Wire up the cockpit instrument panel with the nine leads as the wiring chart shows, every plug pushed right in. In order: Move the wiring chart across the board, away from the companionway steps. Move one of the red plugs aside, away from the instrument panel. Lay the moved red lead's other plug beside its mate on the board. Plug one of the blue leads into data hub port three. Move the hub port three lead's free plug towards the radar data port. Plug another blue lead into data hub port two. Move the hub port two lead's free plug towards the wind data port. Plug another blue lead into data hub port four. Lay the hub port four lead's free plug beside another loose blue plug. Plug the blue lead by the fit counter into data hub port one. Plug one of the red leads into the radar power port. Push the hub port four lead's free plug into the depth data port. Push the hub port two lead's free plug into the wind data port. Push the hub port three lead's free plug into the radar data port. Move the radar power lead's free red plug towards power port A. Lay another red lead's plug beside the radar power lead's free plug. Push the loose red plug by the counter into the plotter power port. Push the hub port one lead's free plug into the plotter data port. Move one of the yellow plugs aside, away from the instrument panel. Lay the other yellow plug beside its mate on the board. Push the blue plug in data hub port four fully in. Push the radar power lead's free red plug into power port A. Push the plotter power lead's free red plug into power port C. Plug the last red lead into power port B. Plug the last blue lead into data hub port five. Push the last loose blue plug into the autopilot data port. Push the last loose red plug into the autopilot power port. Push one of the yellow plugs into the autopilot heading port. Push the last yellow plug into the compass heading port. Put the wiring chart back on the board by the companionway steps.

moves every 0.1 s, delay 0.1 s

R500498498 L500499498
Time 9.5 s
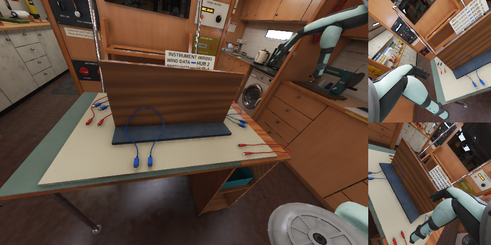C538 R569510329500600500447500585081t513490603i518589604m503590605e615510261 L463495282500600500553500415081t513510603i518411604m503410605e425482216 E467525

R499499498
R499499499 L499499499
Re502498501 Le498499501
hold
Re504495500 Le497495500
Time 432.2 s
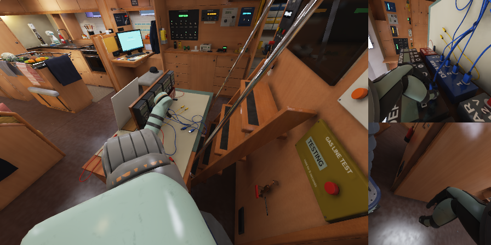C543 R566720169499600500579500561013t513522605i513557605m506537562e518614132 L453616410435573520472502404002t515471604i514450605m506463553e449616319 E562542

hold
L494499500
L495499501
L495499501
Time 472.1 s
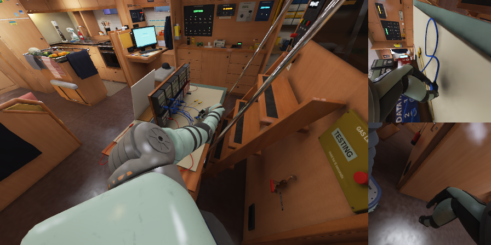C543 R565719167500600500579500561013t513522605i513557605m506537562e516613131 L521649422434575505492500400003t513471605i513448605m505463555e514596335 E562542

L500462486
L499465481500503501500
L496470476500507501500
L493476471500511501500
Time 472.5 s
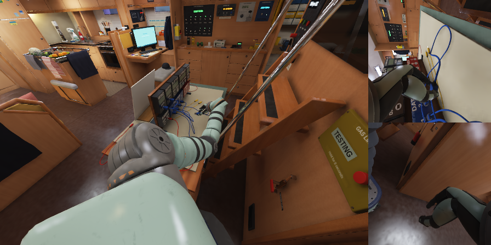C543 R565719168500600500579500561013t513522605i513557605m506537562e516613131 L521635416434575508488500401003t513471605i513448605m505462553e517604324 E562542

L491482466500514501500
L489485463500516501500
L489487463500516501500e482524464
L488490463500515501500e472524470
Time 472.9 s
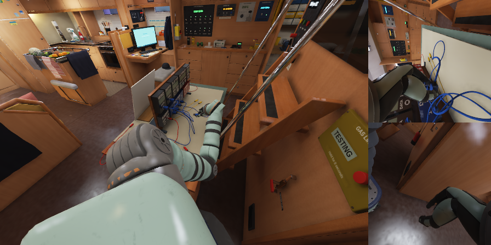C543 R565719168500600500579500561013t513522605i513557605m506537562e516613131 L517627401438575523466501406003t513471605i513448605m505462553e515615306 E562542

L486493462499513500500e467522473
L483498460499508500500e463520474
L480503459e459517474
L476508462e456514476
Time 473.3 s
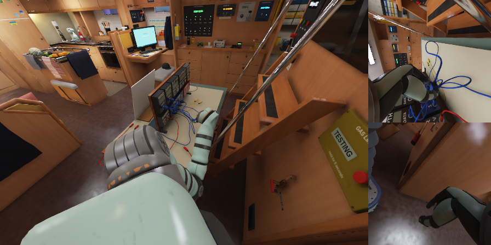C543 R565719168500600500579500561013t513522605i513557605m506537562e517613131 L511625384442575533451501413003t513471605i513448605m505462553e501624293 E562542

L473511468500496500500e454510480
L468513482501493500500e455507490
L464515498501492500500e457503502
L464515514501492500500e457500515
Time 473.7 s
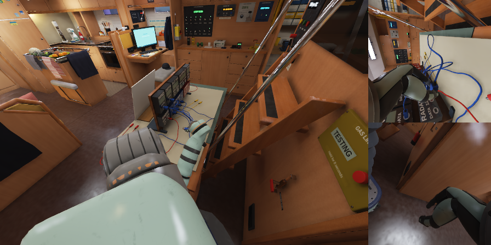C543 R565719168500600500579500561013t513522605i513557605m506537562e517613132 L498630374440574531457503410003t513471605i513448605m505462553e481629285 E562542

L466513524501493499500e457496525
L472510528501495499500e460493529
L477507528e470492526
L481505525e480492520
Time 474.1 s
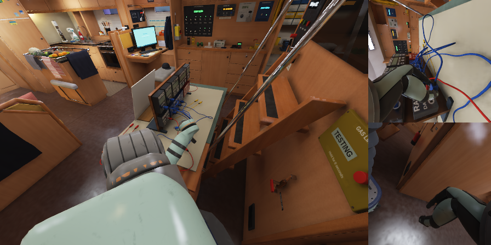C543 R565719168500600500579500561013t513522605i513557605m506537562e517613131 L484636383438574526465504406003t513471605i513448605m505462553e463628294 E562542

L483503522
L485501518500500500500
L487500514
L490499509
